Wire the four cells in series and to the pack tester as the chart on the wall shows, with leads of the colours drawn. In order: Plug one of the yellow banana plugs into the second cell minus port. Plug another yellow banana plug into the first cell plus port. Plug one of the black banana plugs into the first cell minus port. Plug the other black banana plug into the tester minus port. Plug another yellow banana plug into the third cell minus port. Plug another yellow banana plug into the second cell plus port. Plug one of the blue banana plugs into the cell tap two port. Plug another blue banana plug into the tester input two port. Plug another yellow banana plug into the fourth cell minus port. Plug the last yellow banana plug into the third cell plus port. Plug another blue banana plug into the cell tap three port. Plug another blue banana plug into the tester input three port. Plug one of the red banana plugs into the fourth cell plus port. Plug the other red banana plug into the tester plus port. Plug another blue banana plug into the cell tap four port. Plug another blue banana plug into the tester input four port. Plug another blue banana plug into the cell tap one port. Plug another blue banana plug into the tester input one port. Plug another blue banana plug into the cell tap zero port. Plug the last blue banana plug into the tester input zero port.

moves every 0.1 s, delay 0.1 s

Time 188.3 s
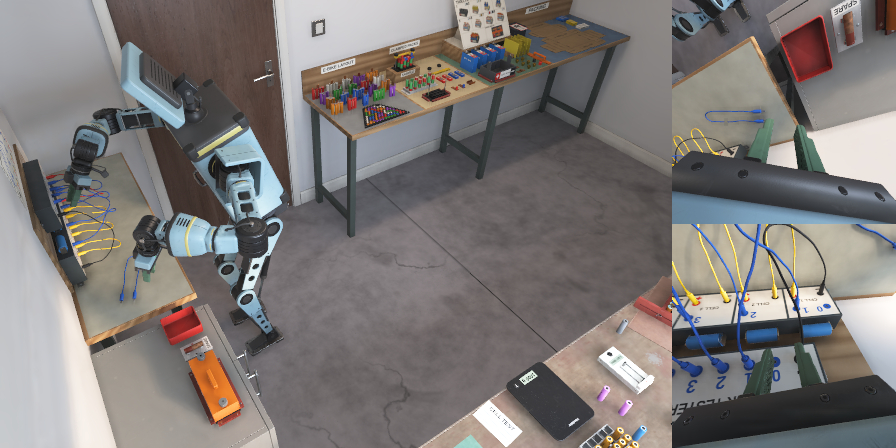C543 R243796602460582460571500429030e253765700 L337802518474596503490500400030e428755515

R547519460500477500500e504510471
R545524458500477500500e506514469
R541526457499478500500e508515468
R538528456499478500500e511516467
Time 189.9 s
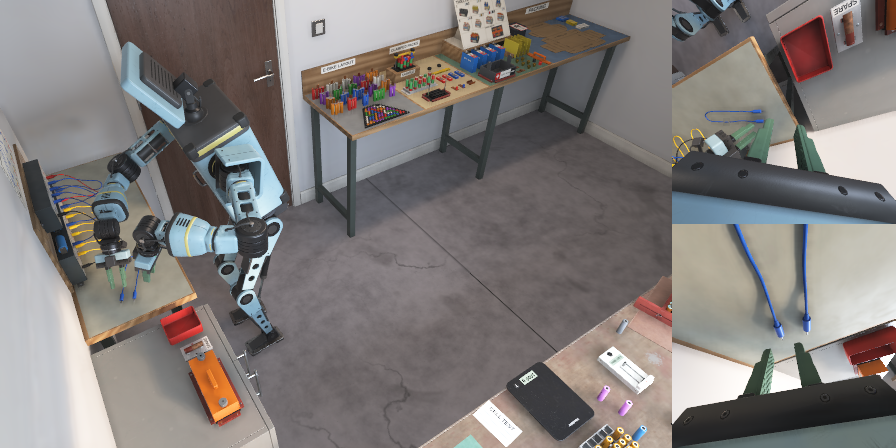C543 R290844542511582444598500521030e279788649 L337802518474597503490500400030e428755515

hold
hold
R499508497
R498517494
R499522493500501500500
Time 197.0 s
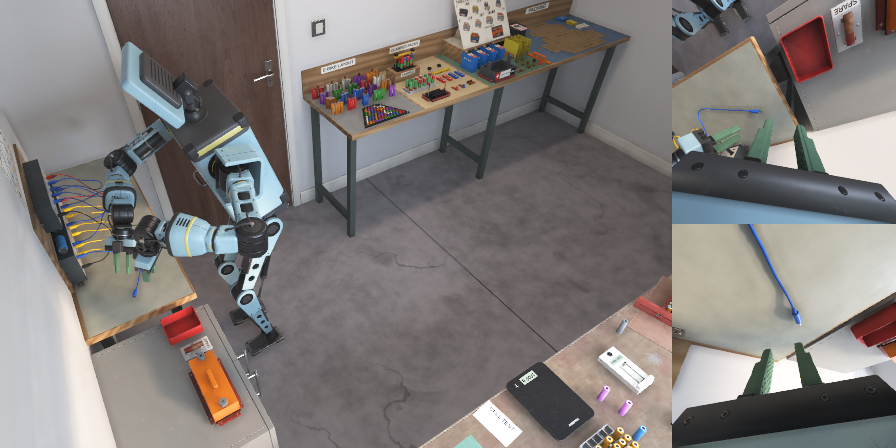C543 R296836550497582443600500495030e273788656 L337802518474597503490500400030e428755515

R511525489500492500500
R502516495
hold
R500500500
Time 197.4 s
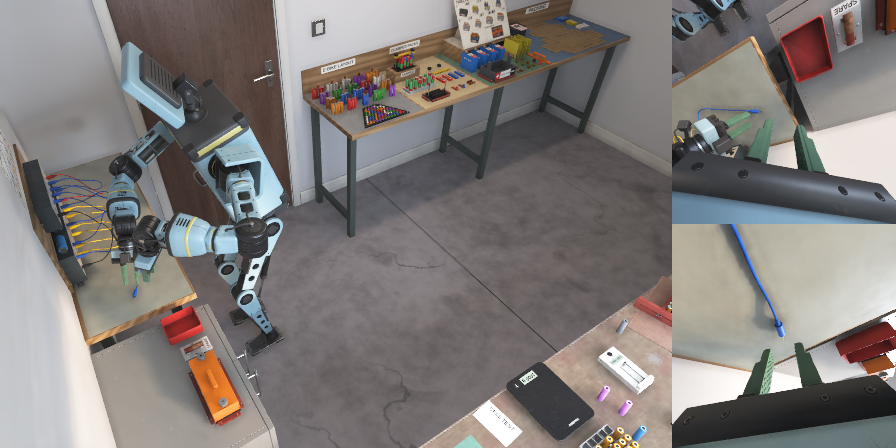C543 R301844546504582443600500506030e279792651 L337802518474596503490500400030e428755515

hold
R500502500
R499509497
R499516495
R499521495e507506496
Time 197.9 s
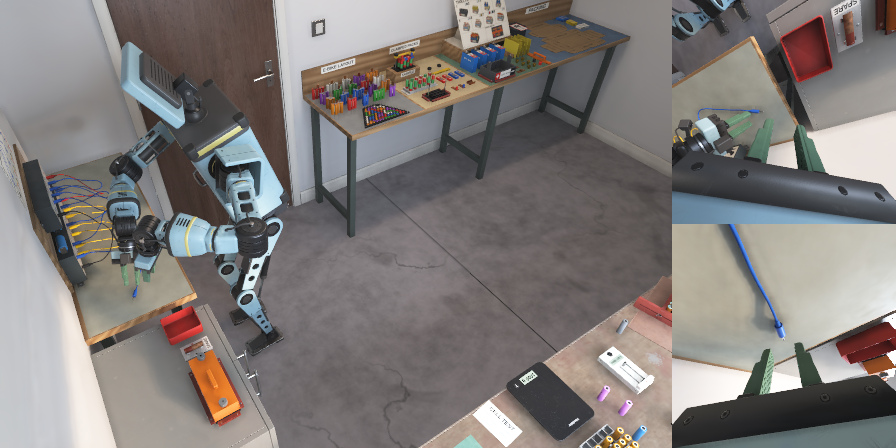C543 R301845545503582443600500506030e279792651 L337802518474596503490500400030e428755515

R499521497e507506497
R499518499e506507499
R500514500e505506500
R500508500
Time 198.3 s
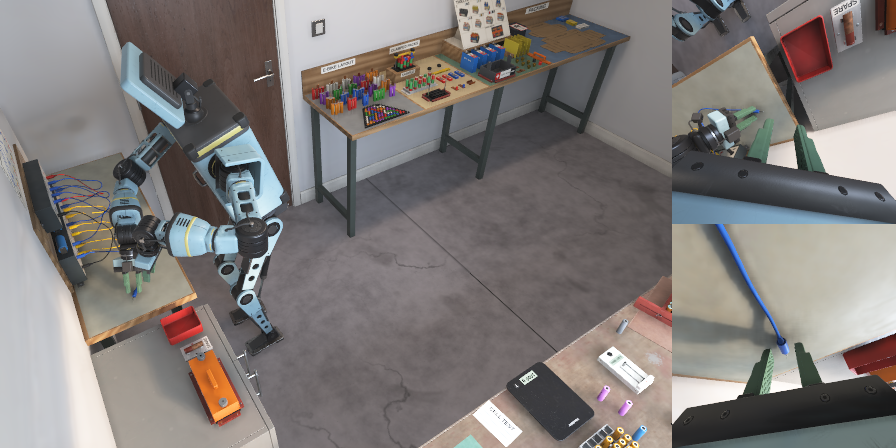C543 R301854544503582443600500506030e282795649 L337802518474596503490500400030e428755515

hold
R500502500500500500470
hold
hold
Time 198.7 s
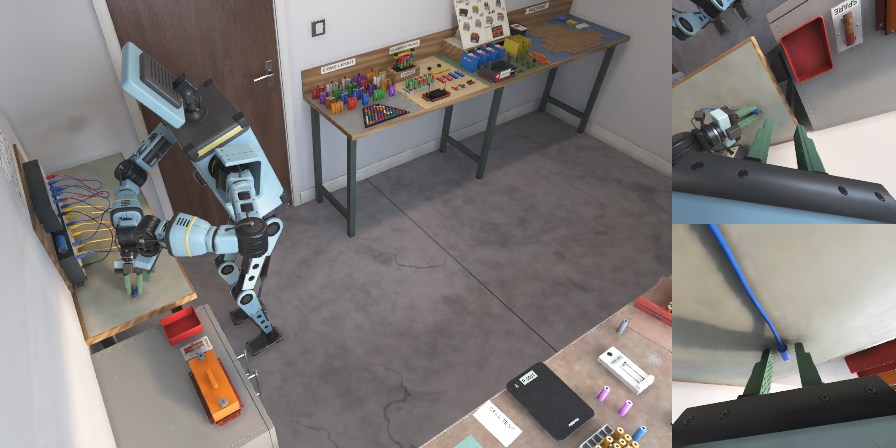C543 R301855544503582443600500506021e283796649 L337802518474596503490500400030e428755515

hold
hold
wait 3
R500489499
R499475499
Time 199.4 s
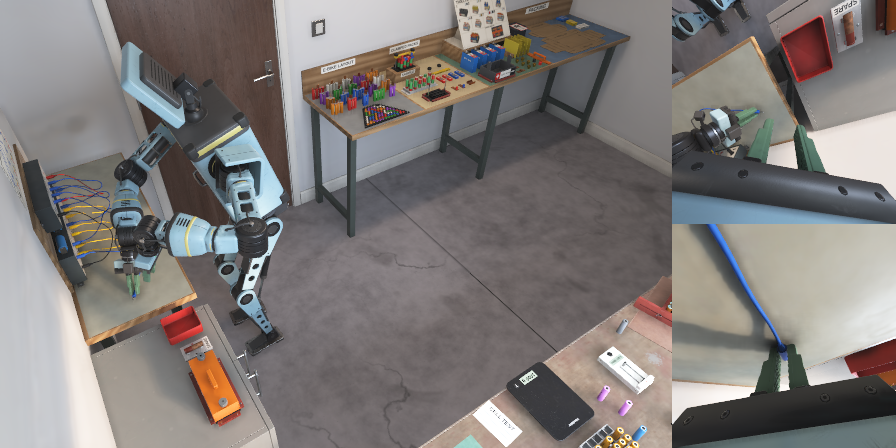C543 R301855544503582443600500506012e283796649 L337802518474596503490500400030e428755515

R497459501500501500500
R495453506500503500500
R486451515500507500500e478476512
R475454525500512500500e473477520
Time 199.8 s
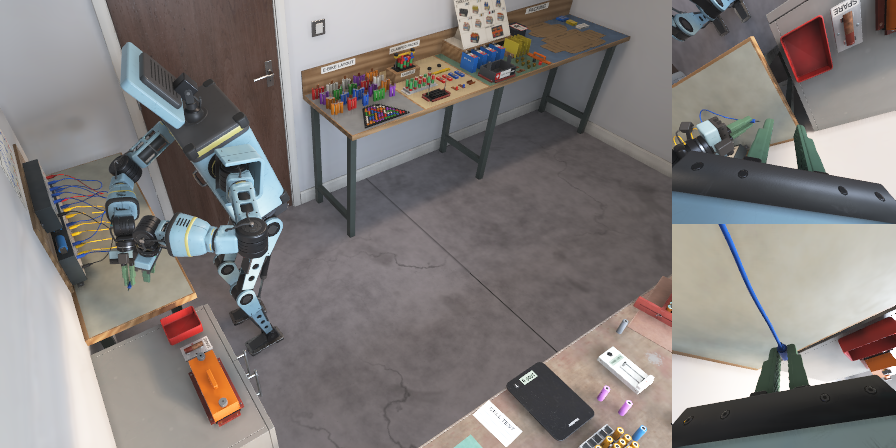C543 R300840545502582443600500504011e278790650 L337802518474596503490500400030e428755515

R467458532500516500500e472481527
R464465537500518500500e475486529
R462467539500519500500e477486531
R462468540500520500500e480485531
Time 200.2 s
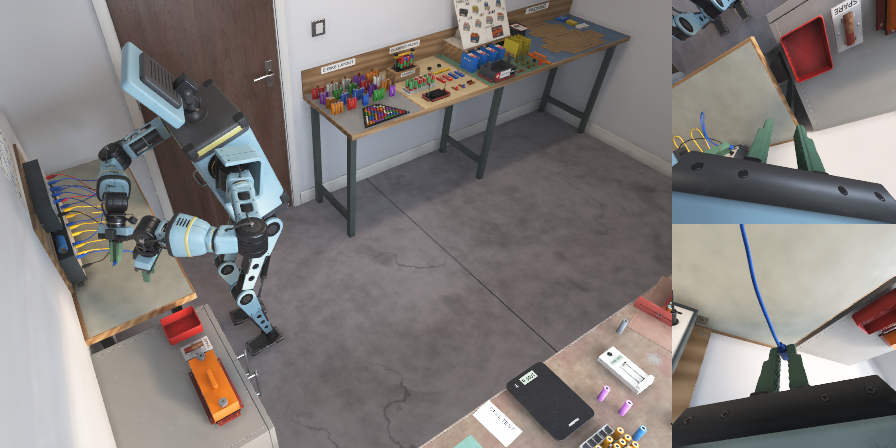C543 R287822558490582443598500483011e267782661 L337802518474596503490500400030e428755515

R461469541501520500500e482485531
R461469540501520500500e484484530
R460470541500520500500e486484529
R461469541500520500500e488484529
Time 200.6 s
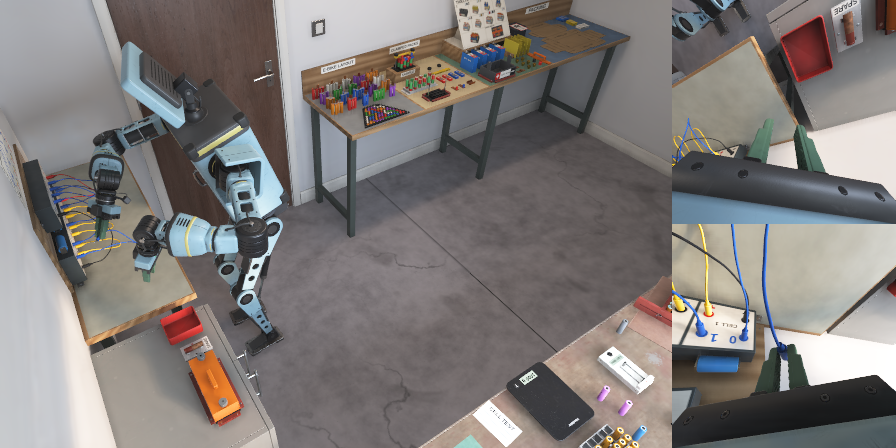C543 R271808575474582449589500455011e259775675 L337802518474596503490500400030e428755515

R461469541501520500500e490484528
R461469541501520500500e492483527
R460471541500520500500e493483528
R461476540500520500500
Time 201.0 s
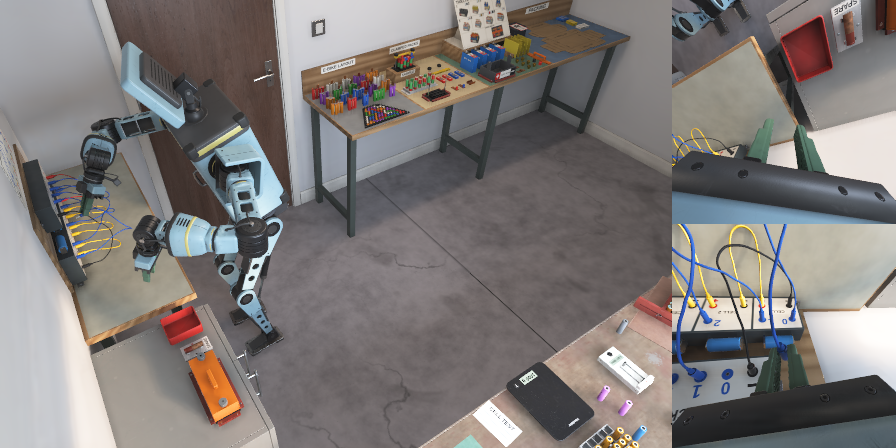C543 R253793595459582460570500429011e254766690 L337802518474596503490500400030e428755515

R463492531500517500500
R468509519500512500500
R477521507501506500500
R487523499
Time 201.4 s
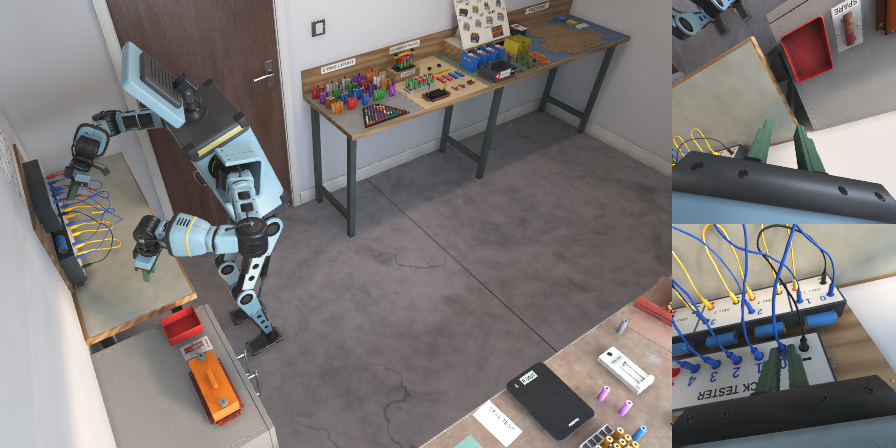C543 R239791606452582469554500416012e253766696 L337802518474596503490500400030e428755515

R495515497
hold
hold
hold
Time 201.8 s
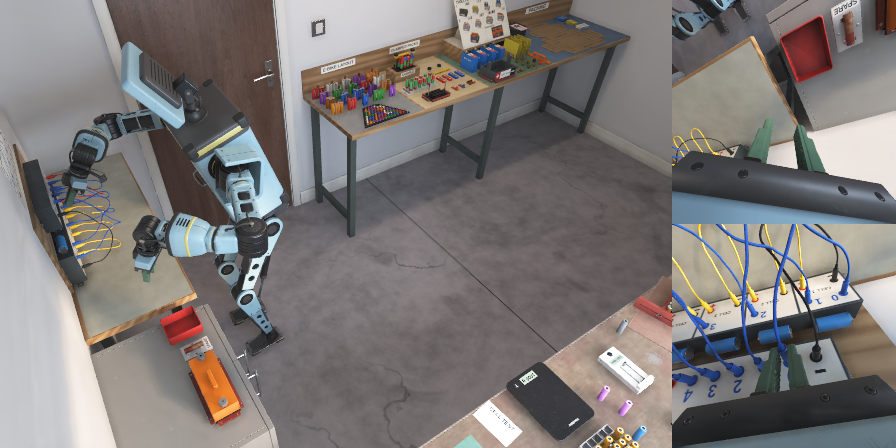C543 R236797606451582470552500415012e253769697 L337802518474596503490500400030e428755515

hold
hold
hold
hold
